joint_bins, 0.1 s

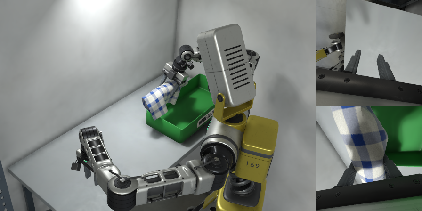R joints 102 94 -96 118 -88 75 -48, 389 -389 174, 33 15 -93, -91 33 -27, 61. L joints 94 44 -96 93 -87 87 -65, 482 215 132, 0 0 -100, 92 -39 -1, 40. Torso joints 408. Base. Camera -32 1127 1262, 23 -76 -60, -94 -32 5

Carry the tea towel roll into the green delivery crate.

138 139 121 124 131 135 113 118 129 128 128 128 128 129 128 94 127 128 128 128
